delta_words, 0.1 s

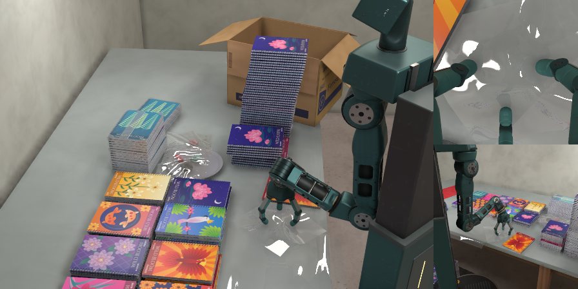R 188 1199 1416, 0 100 0, -11 0 -99, 81, tips 0 -48 153, 43 25 152, -43 25 152. Camera 1215, -1 54 84, 100 1 0

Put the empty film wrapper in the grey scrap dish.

R down 1 tipaway 0 close 8t500505500i496498500m504498500
